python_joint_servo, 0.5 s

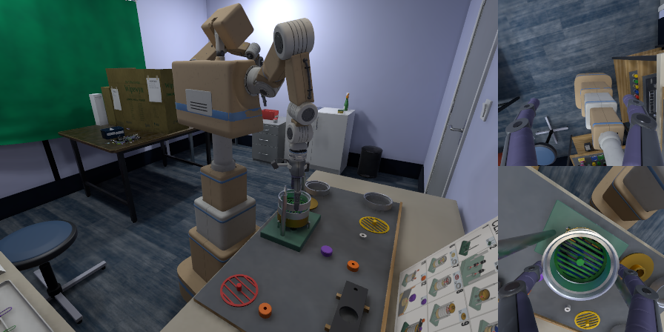R joints 45 138 -132 129 -12 -7 21, -95 -511 146, 0 0 -100, 76 65 0, 107, tips 0 -63 146, 0 61 147. L joints 128 10 -120 89 -68 38 -103, 410 149 353, 0 0 -100, 0 -100 0, 126, tips 0 75 146, 0 -74 147. Torso joints 605. Base. Camera -762 -941 590, 66 65 -38, 70 -71 0
right.servo_j([0.794, 2.406, -2.303, 2.258, -0.210, -0.121, 0.362])
right.gripper.move(0.107)
right.move_thumb(0.000, -0.063, 0.146)
right.move_index(0.000, 0.061, 0.147)
left.servo_j([2.236, 0.168, -2.092, 1.556, -1.189, 0.655, -1.799])
left.gripper.move(0.126)
left.move_thumb(0.000, 0.075, 0.146)
left.move_index(0.000, -0.074, 0.147)
torso.move(0.605)
base.move(0.000, 0.000, 0.000)

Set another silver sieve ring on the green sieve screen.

right.servo_j([0.796, 2.359, -2.342, 2.240, -0.162, -0.140, 0.365])
right.gripper.move(0.092)
right.move_thumb(0.000, -0.049, 0.148)
right.move_index(0.000, 0.038, 0.148)
left.servo_j([2.234, 0.168, -2.092, 1.557, -1.188, 0.653, -1.798])
